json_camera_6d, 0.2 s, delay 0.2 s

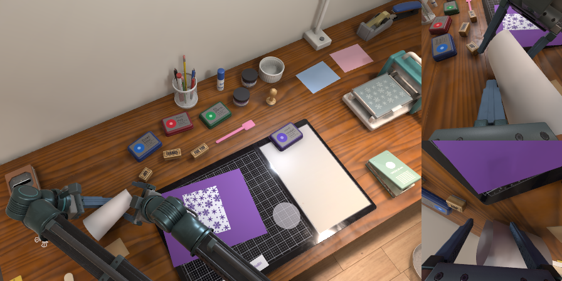R -234 171 1005, -58 -1 82, -31 93 -21, 80. L -296 180 1006, 63 13 76, 39 80 -46, 0. Camera 995, 0 -49 -87
{"right": {"position": [-0.234, 0.171, 1.005], "rotation": [0.755, 0.379, 0.535, -0.315, 0.926, -0.211], "gripper": 0.080}, "left": {"position": [-0.296, 0.180, 1.006], "rotation": [0.673, -0.583, -0.455, 0.386, 0.801, -0.457], "gripper": 0.000}}

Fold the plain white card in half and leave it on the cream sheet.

{"right": {"position": [-0.246, 0.165, 1.000], "rotation": [0.752, 0.031, 0.658, 0.004, 0.999, -0.052], "gripper": 0.080}, "left": {"position": [-0.295, 0.180, 1.005], "rotation": [0.674, -0.583, -0.454, 0.386, 0.801, -0.457], "gripper": 0.000}}
